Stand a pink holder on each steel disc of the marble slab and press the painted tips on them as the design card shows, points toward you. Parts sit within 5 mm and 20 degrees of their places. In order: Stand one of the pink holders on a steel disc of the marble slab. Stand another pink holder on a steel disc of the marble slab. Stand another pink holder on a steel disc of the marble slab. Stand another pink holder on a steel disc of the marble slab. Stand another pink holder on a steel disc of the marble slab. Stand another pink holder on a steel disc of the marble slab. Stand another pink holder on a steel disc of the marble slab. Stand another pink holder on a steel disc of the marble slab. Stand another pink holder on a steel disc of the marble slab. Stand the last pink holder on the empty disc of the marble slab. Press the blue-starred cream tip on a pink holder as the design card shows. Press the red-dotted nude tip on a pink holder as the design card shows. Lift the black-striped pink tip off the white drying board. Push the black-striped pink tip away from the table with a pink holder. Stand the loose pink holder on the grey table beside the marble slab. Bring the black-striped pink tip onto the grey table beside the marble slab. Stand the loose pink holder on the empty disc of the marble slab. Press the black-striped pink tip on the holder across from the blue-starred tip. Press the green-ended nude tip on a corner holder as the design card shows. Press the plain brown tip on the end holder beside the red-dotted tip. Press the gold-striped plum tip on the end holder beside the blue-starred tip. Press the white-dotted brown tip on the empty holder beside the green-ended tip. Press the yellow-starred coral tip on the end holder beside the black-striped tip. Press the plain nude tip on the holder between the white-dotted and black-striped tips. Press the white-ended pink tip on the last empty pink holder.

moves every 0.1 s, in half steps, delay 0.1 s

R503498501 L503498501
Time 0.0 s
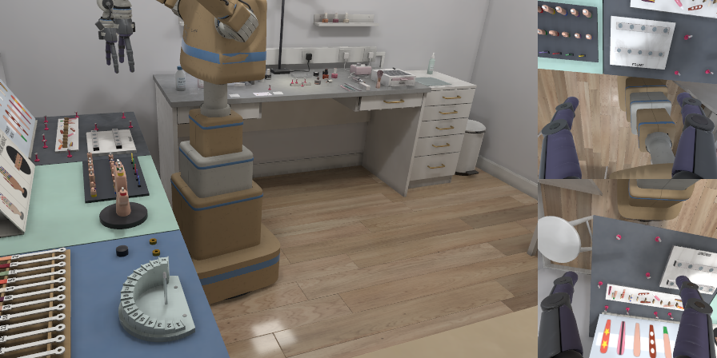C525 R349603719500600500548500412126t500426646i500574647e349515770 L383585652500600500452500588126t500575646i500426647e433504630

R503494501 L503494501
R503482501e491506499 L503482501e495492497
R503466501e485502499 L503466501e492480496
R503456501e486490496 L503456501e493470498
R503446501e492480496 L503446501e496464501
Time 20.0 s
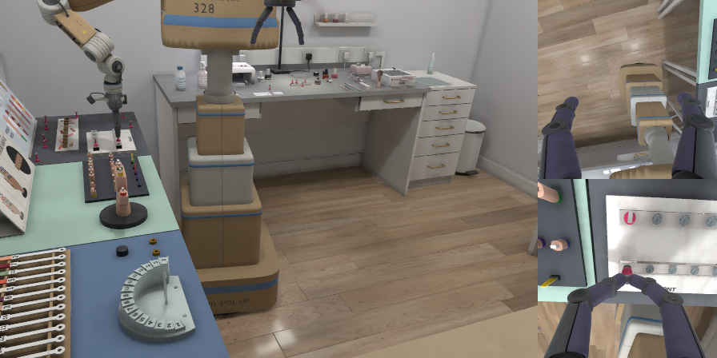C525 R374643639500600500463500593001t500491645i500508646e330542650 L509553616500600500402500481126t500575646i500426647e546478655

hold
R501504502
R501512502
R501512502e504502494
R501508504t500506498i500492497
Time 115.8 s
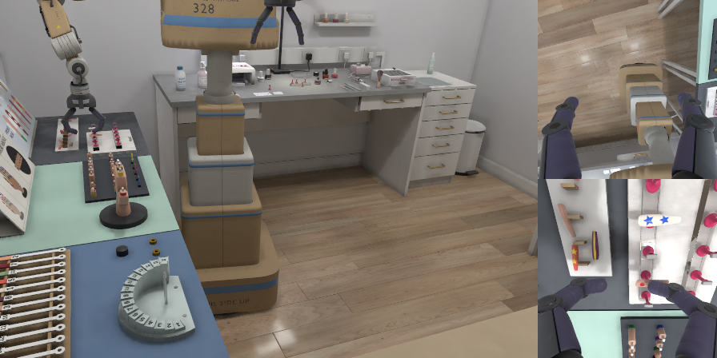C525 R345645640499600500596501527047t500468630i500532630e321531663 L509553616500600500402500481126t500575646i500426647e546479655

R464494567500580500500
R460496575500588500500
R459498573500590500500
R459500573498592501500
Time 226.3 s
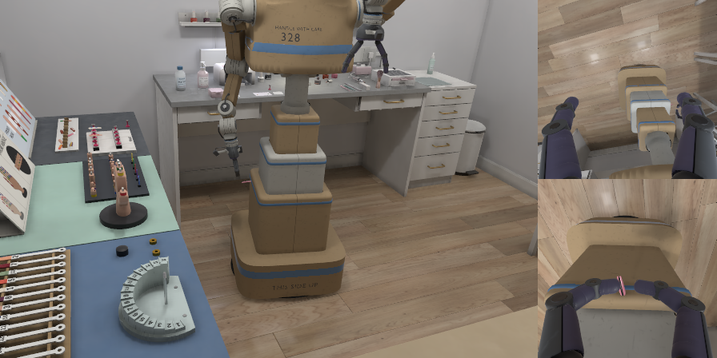C525 R476721730520598503484500599015t500483630i500516630e470604760 L585579648500600500402500483126t500575646i500426647e623504685

R524520490e499514477
R518514492e494512483
R508506497
hold
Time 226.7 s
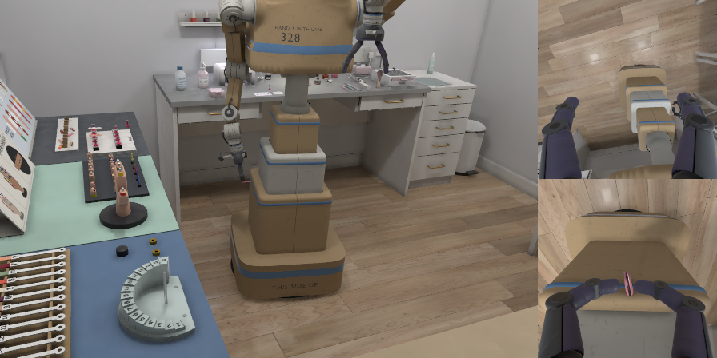C525 R481726728520598503485500599015t500483630i500516630e471607755 L585579648500600500402500483126t500575646i500426647e623504685

hold
hold
hold
hold
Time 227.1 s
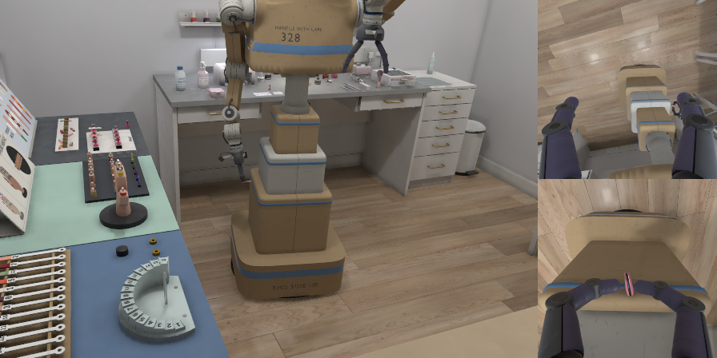C525 R481726728520598503485500599015t500483630i500516630e471607755 L585579648500600500402500483126t500575646i500426647e623504685

R498500501
hold
hold
R502506499
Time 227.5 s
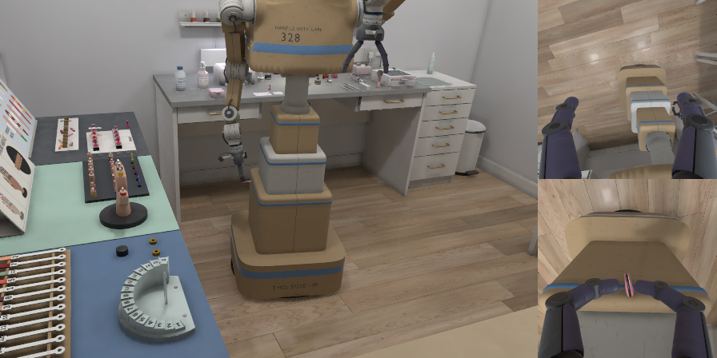C525 R480726728520598503485500599015t500483630i500516630e470607755 L585579648500600500402500483126t500575646i500426647e623504685

R502512499e507508483
R502514499e510510480
R503512501502500499500e509510482
R503510501
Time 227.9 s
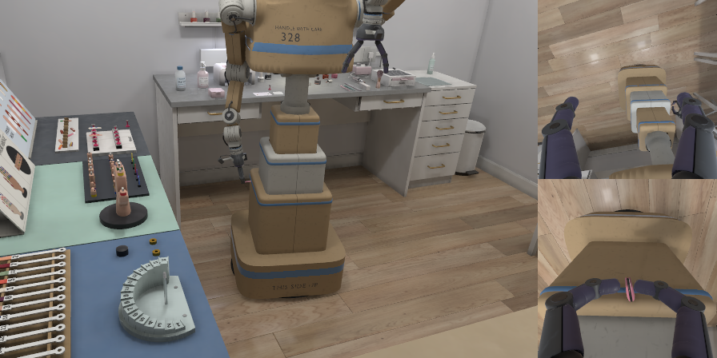C525 R481729728520598503484500599015t500483630i500516630e471608752 L585579648500600500402500483126t500575646i500426647e623504685

R502506499500500500500
R501502502
hold
hold
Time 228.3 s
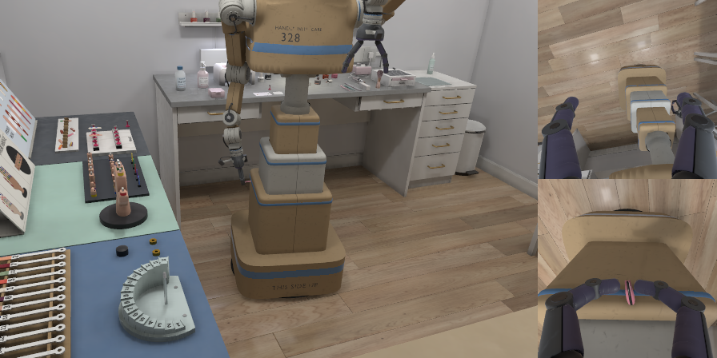C525 R481730728521598503484500599015t500483630i500516630e472610750 L585579648500600500402500483126t500575646i500426647e623504685

hold
R498498501
R498500501
hold
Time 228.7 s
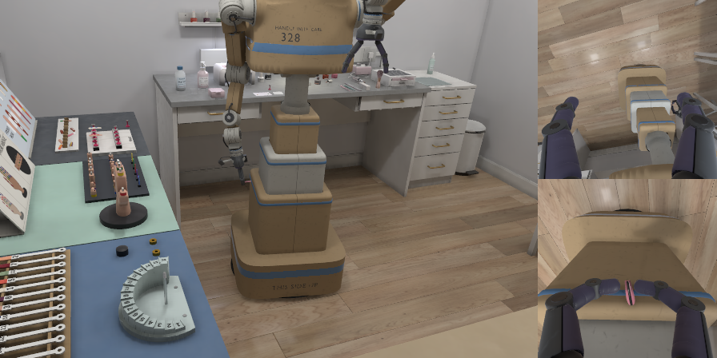C525 R481730728521598503484500599015t500483630i500516630e472610750 L585579648500600500402500483126t500575646i500426647e623504685

R500500500
hold
hold
R499500503
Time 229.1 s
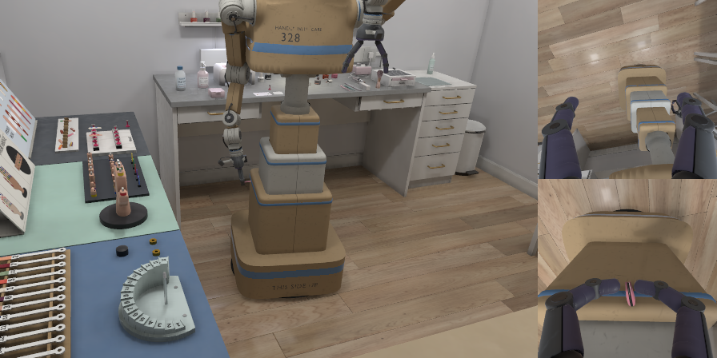C525 R481730728521598503484500599015t500483630i500516630e472610750 L585579648500600500402500483126t500575646i500426647e623504685

hold
hold
hold
hold
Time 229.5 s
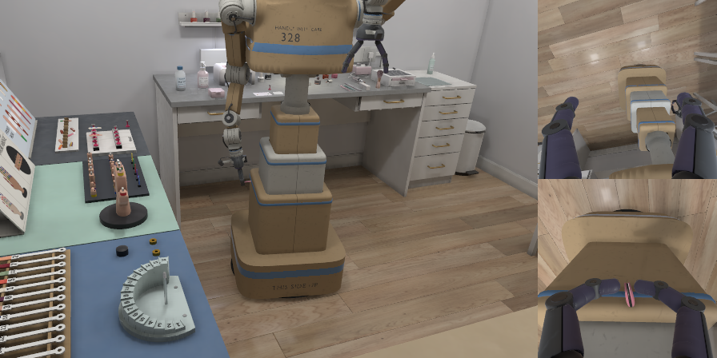C525 R481731728521598503484500599015t500483630i500516630e471610749 L585579648500600500402500483126t500575646i500426647e623504685

hold
hold
hold
hold
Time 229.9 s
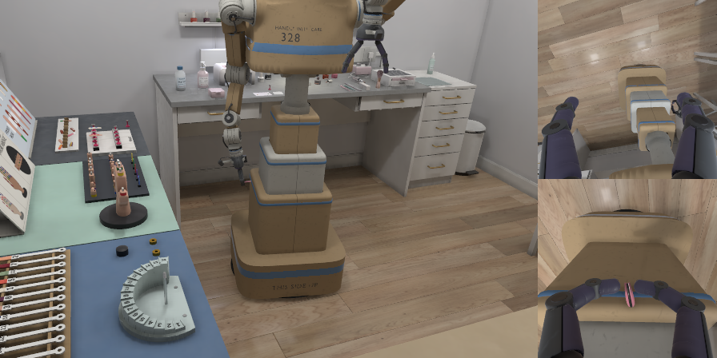C525 R481731728521598503484500599015t500483630i500516630e471610749 L585579648500600500402500483126t500575646i500426647e623504685

hold
Rt500506500i500495500
hold
Ri500495500
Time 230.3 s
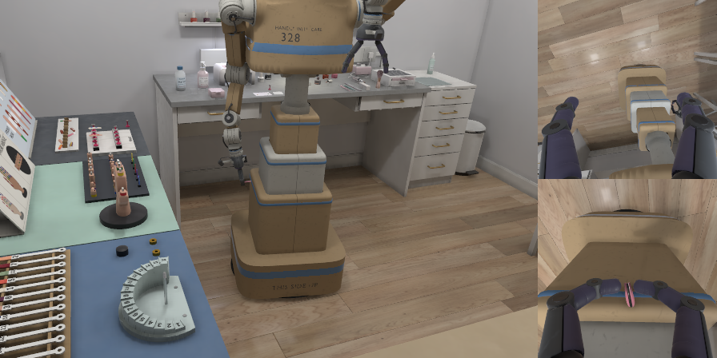C525 R481731728521598503484500599011t500486630i500514630e471610749 L585579648500600500402500483126t500575646i500426647e623504685

Rt500503500i500495500
Rt500503500i500495500
Ri500495500
Rt500503500i500495500
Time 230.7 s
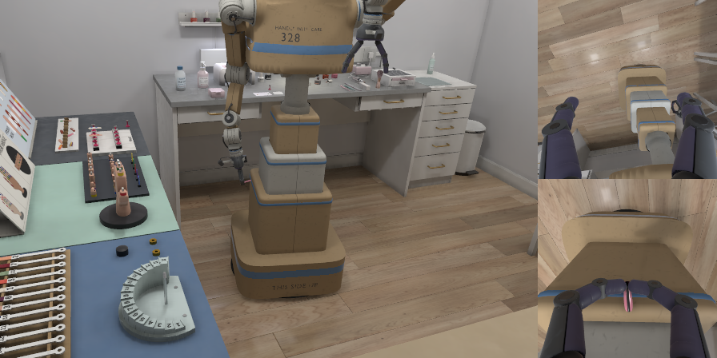C525 R481731728521598503484500599001t500491630i500508631e471610749 L585579648500600500402500483126t500575646i500426647e623504685

Rt500500499i500498499
Rt500502498i500496497
Rt500503497i500495496
Rt500504498i500495497
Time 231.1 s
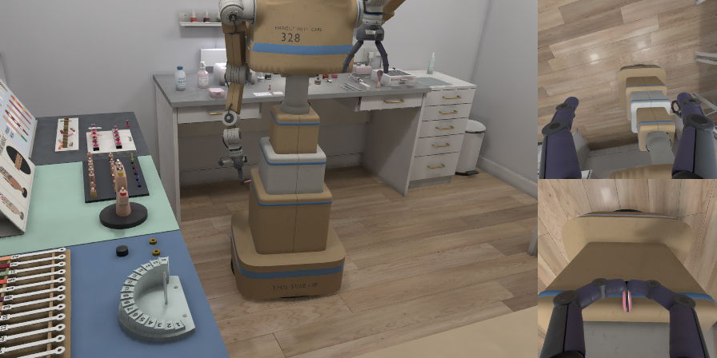C525 R481731728521598503484500599000t500490630i500507631e471610749 L585579648500600500402500483126t500575646i500426647e623504685

hold
hold
R501496502
hold
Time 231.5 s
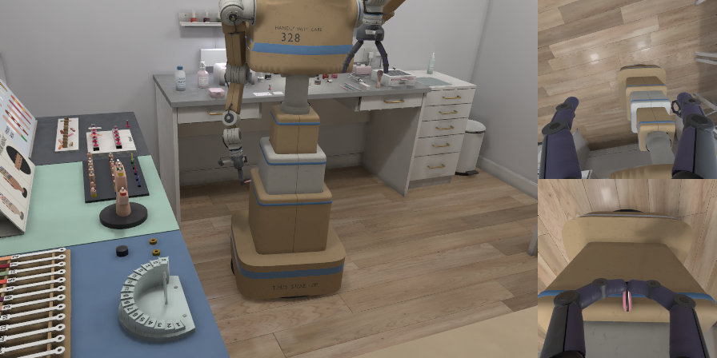C525 R481731728521598503484500599000t500491630i500507631e471610749 L585579648500600500402500483126t500575646i500426647e623504685

R501494502
R500492500
R500490500
R501490502
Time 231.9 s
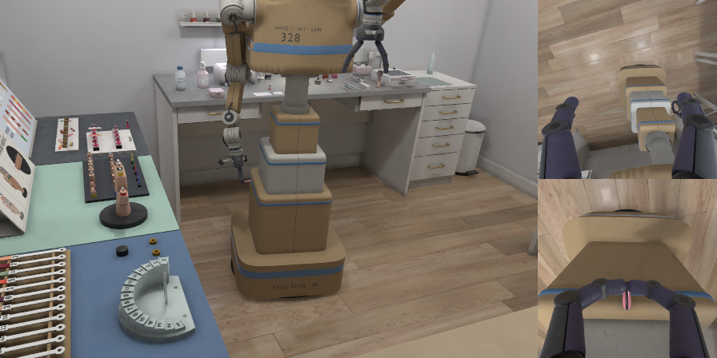C525 R481729728521598503484500599000t500491630i500507630e472609751 L585579648500600500402500483126t500575646i500426647e623504685

R501490502
R500490500e494496508
R500492500e492498507
hold
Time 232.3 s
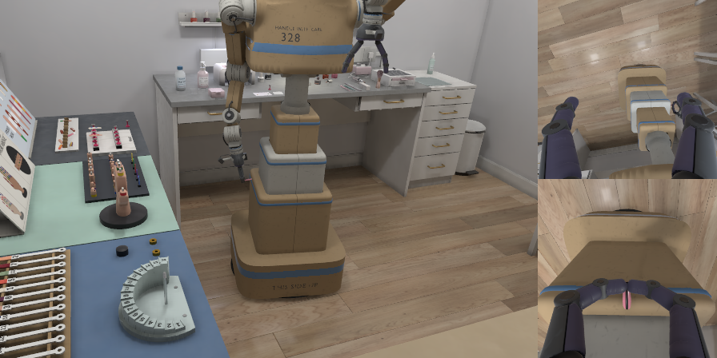C525 R481728728520598503484500599000t500491630i500507630e472608752 L585579648500600500402500483126t500575646i500426647e623504685

hold
hold
R501498502499500496500
R500496500500500494500e501502496
R498494501502500489500e499504490
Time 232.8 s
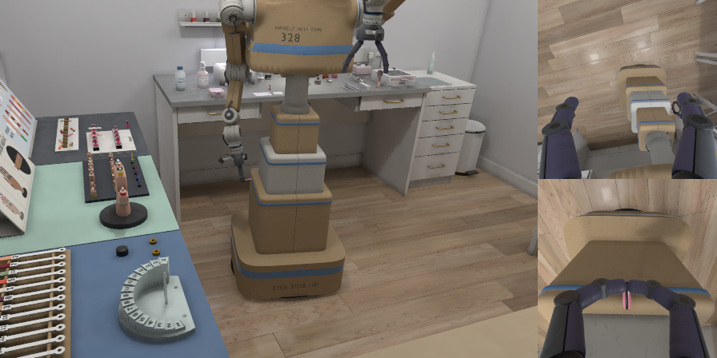C525 R481727728522598503484500599000t500491630i500507630e471608753 L585579648500600500402500483126t500575646i500426647e623504685

R498494501503500484500
R498492501504500480500e485510480
R496492501503500478500e484514472
R499490503504500475500e480514467
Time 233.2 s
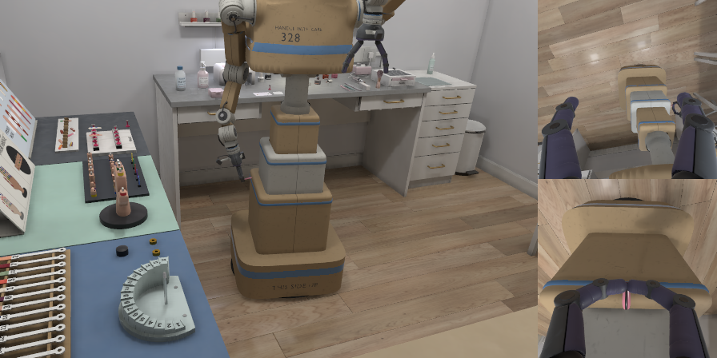C525 R481726728532595505484500599000t500491630i500507630e469610750 L585579648500600500402500483126t500575646i500426647e623504685

R500490500504500475500e474516460
R498490501504500475500e468516454
R498490501504500475500e460516450
R498492501503500478500e456512450
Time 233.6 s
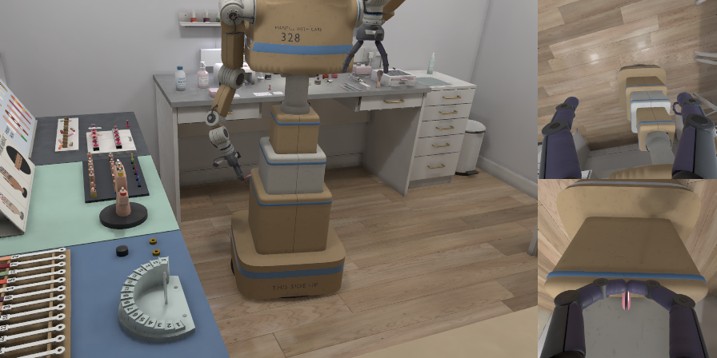C525 R481725728547588507485500599000t500492630i500507630e465613743 L585579648500600500402500483126t500575646i500426647e623504685

R497492499502500482500e456508451
R499492498502500487500e461504458
R500494500503500491500e471504470
hold
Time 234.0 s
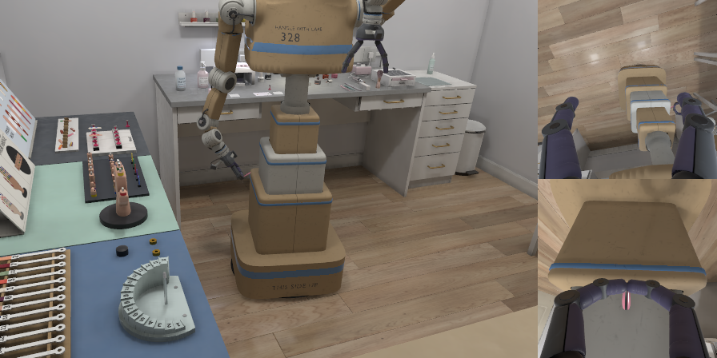C525 R481723728559580509485500599000t500492630i500506630e456614733 L585579648500600500402500483126t500575646i500426647e623504685

hold
hold
hold
Rt500502499i500497498
Rt500501499i500497499e485498488
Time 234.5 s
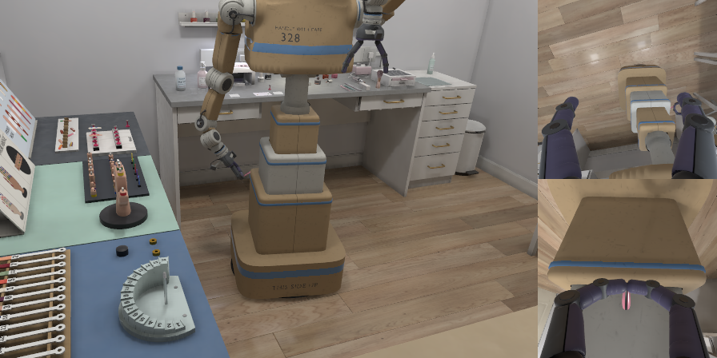C525 R481723728561579510485500599000t500492630i500506630e454615732 L585579648500600500402500483126t500575646i500426647e623504685

Ri500498499
Re480498479
R501500502499500503500i500499499
R501502504498500511500t500501500
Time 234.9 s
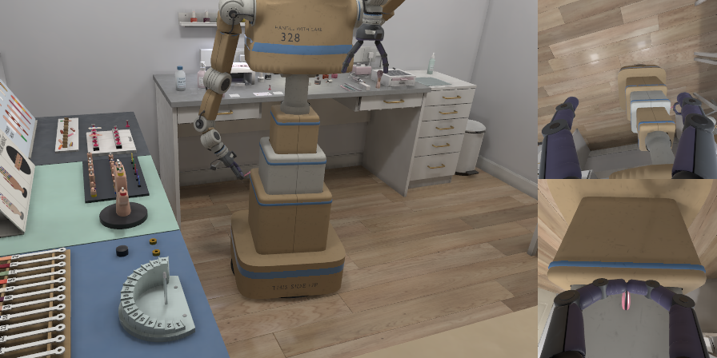C525 R481723728561579510485500599000t500491630i500506630e451614729 L585579648500600500402500483126t500575646i500426647e623504685

R510506505496500520500
R512506504495500529500
R511506502494500532500
R511506501492500532500
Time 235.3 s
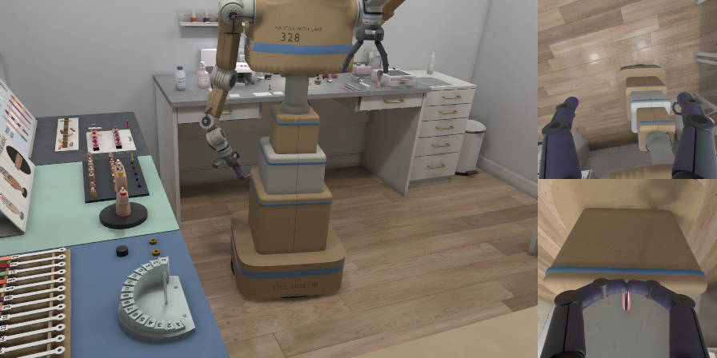C525 R482725729549587508484499599000t500491630i500507630e460613741 L585579649500600500402500483126t500575646i500426647e623504685

R511508501493500530500i500499500
R507504502495500523500
R505502503496500514500
R505500503
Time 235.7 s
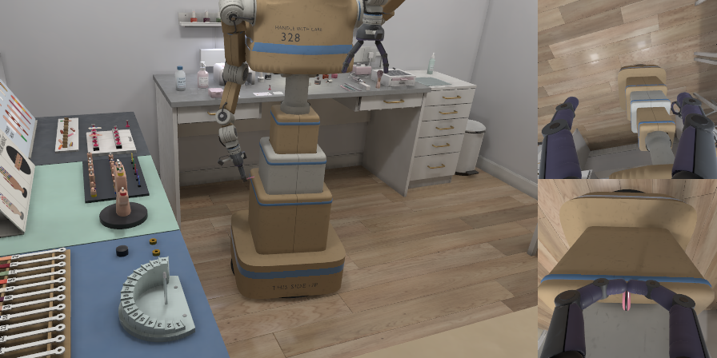C525 R484726728532595505484500599000t500492630i500506630e470609751 L585579648500600500402500483126t500575646i500426647e623504685

hold
R505498503501500502500
R505496503
R505496503
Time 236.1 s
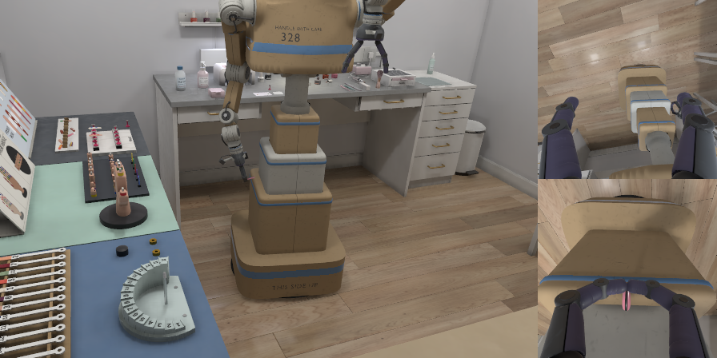C525 R484727729529596504484500599000t500492630i500506631e472609751 L585579648500600500402500483126t500575646i500426647e623504685

R505498503
R507498502e495500504
R507496502e493500504
R507496502
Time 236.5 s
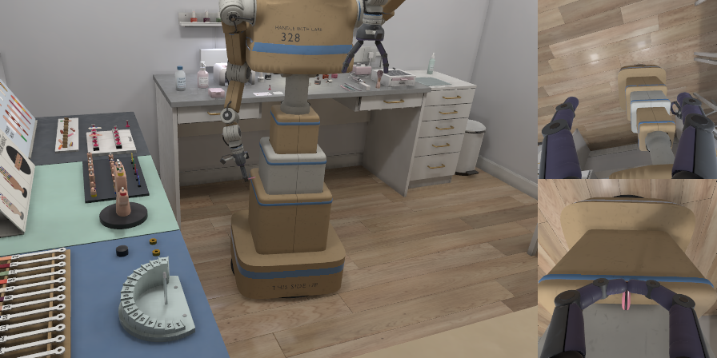C525 R485726729528596504484500599000t500491630i500507631e472609752 L585579648500600500402500483126t500575646i500426647e623504685

R509496503
hold
R509496503
R508498504
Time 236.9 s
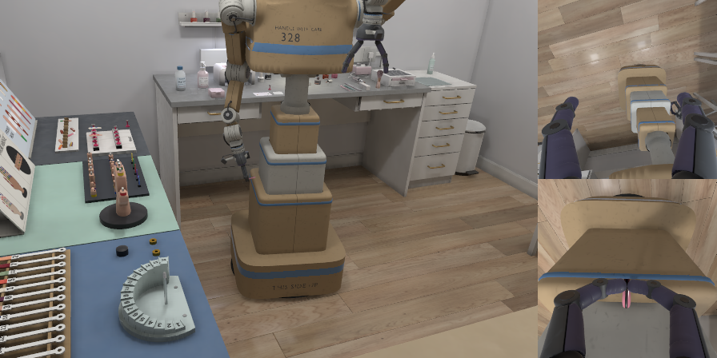C525 R486726729529596504484500599001t500491631i500508631e472608753 L585579648500600500402500483126t500575646i500426647e623504685

R508498504e496500501
hold
hold
hold
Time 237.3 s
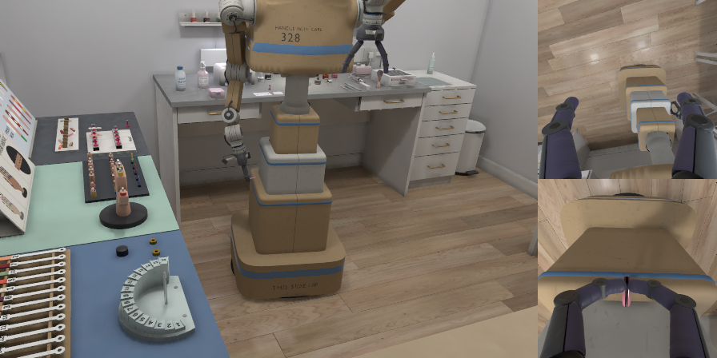C525 R487726729528596504484500599001t500490631i500508631e471608753 L585579648500600500402500483126t500575646i500426647e623504685

R499498503t500502498i500496498
R494498502
R487498500e506500498
R480496496500498500500e505502496
R468486492500484500500t500501500e497502497
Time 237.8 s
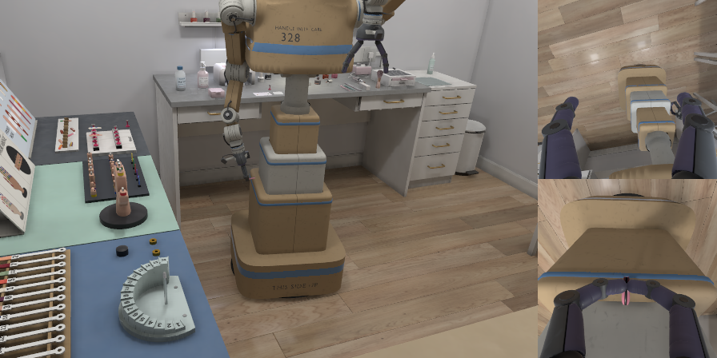C525 R485726729529596505484500599000t500492629i500506630e471608753 L585579648500600500402500483126t500575646i500426647e623504685

R449478486500468500500e483502499
R439474482500458500500e477504495
R434472480500454500500e472504492
R432468479500452500500e470506487
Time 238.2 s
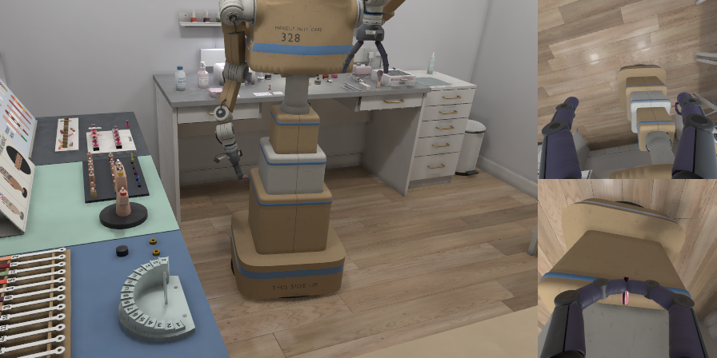C525 R476722726527596510465500594000t500492630i500506630e469609753 L585579648500600500402500483126t500575646i500426647e623504685

R435470477500450500500e467508484
R437470475501448497500
R438470472501448497500
R440470474502446499500
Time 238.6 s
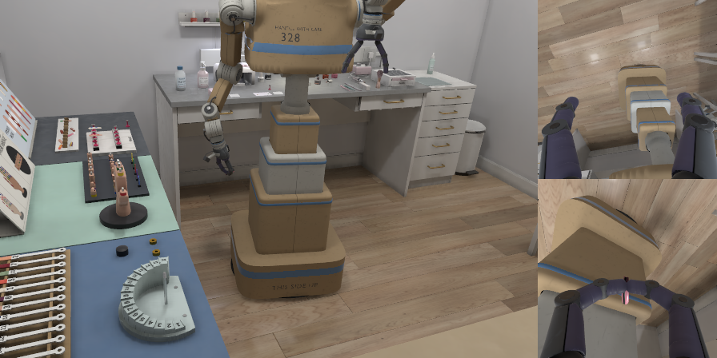C525 R462716722522596519433500575000t500492630i500506630e462610750 L585579648500600500402500483126t500575646i500426647e623504685

R445470474502446499500
R446470472502446499500
R446470472504446499500
R446470472504444499500
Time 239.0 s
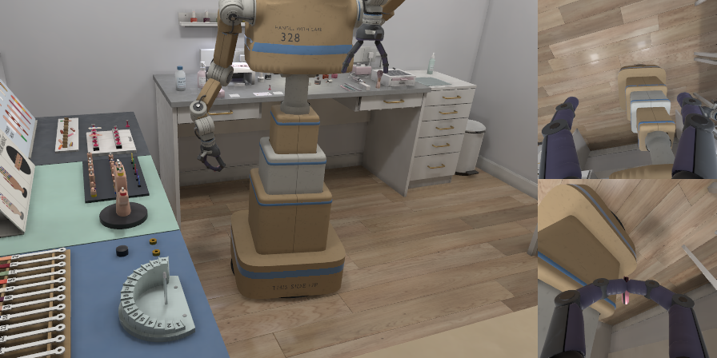C525 R449710716513595527410500543000t500492630i500506630e452611745 L585579648500600500402500483126t500575646i500426647e623504685

R446470472502446499500
R447470474502446499500e457496466
R446468472504446501500
R446464472504446501500
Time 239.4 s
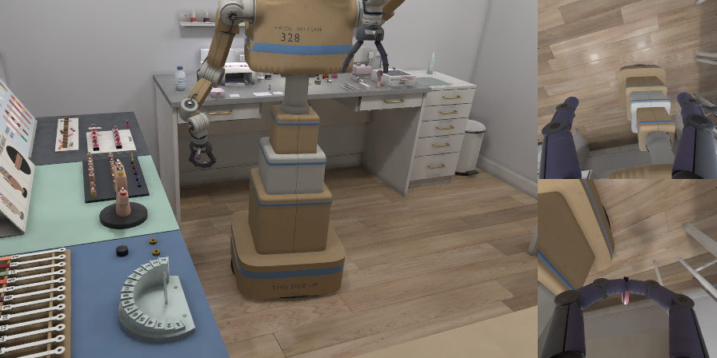C525 R437704710501595532400500503000t500492630i500506630e444610739 L584579648500600500402500483126t500575646i500426647e623504685

R451460472504448501500
R453454474505448503500e489502474
R455448473505450503500e516510478
R461444473508454504500e555524481
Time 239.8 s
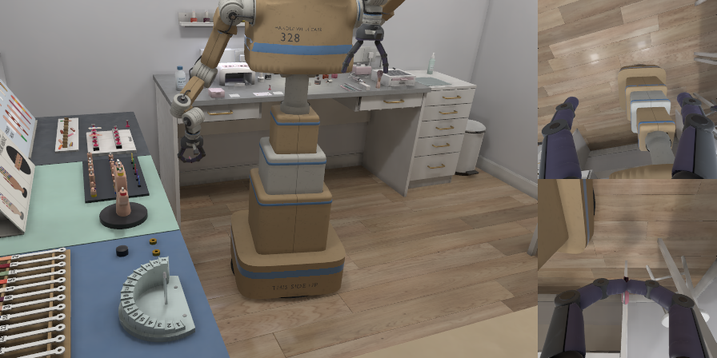C525 R425695704487594532407500463000t500492630i500506630e438609733 L584579648501600500402501483126t500575646i500426647e623504685

R465438476508456506500e578528482
R468434481509460508500e580524481
R471430482510462509500e564516485
R473428482510462509500e546508491
